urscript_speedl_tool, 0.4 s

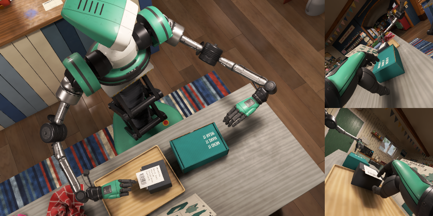R -275 1449 340, 70 67 24, 68 -73 6, 18, tips 15 24 124, 15 69 125, 6 44 74, -10 40 66, -22 39 60. L 209 1412 631, -41 86 -30, 74 50 45, 88, tips 15 5 124, 21 -98 126, 4 -98 125, -12 -99 122, -27 -97 106. Base. Camera 2395, -8 89 44, 100 9 0

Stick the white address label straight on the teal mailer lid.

speedl(in_tool([0.001, 0.023, 0.029, 0.00, 0.00, 0.00]), a=5) # right
rq_move(208) # right
set_thumb([0.000, 0.000, 0.000]) # right
set_index([0.000, 0.000, 0.000]) # right
set_middle([0.000, 0.000, 0.000]) # right
set_ring([0.000, 0.000, 0.000]) # right
set_little([0.000, 0.000, 0.000]) # right
speedl(in_tool([0.000, 0.000, 0.000, 0.00, 0.00, 0.00]), a=5) # left
rq_move(21) # left
set_thumb([0.000, 0.000, 0.000]) # left
set_index([0.000, 0.000, 0.000]) # left
set_middle([0.000, 0.000, 0.000]) # left
set_ring([0.000, 0.000, 0.000]) # left
set_little([0.000, 0.000, 0.000]) # left
set_base([0.000, 0.000, 0.000])
